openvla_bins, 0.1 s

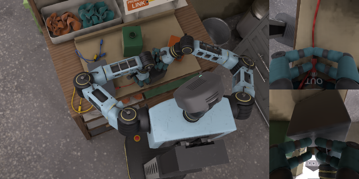R 95 -137 1419, -67 32 66, 16 94 -29, 4, tips 18 -11 106, 19 9 105, -19 13 108, -19 -12 108. L 18 -53 1474, -17 38 91, -54 -81 23, 0, tips 19 3 109, 19 -6 109, -19 -11 108, -19 10 108. Base. Camera 2285, 7 -33 -94

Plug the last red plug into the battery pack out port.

128 127 127 128 128 128 24 128 128 128 128 128 128 128 128 128 128 127 129 124 130 126 130 136 135 0 128 129 130 128 127 130 128 126 130 128 130 130 128 128 128
